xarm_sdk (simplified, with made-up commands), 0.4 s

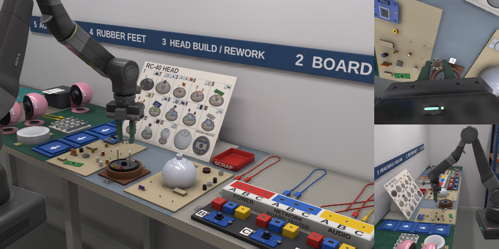R 482 -177 81, 0 0 -100, 21 -98 0, 31. Base. Camera -630 -959 596, 84 43 -33, 45 -89 1
arm.set_servo_cartesian([482.4, -177.2, 80.8, -180.0, -0.3, 12.1])
arm.set_gripper_position(240)
base.move(0.0, 0.0, 0.0)

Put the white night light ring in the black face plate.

arm.set_servo_cartesian([407.3, -220.0, 109.1, -179.9, 0.0, 36.2])
arm.set_gripper_position(217)
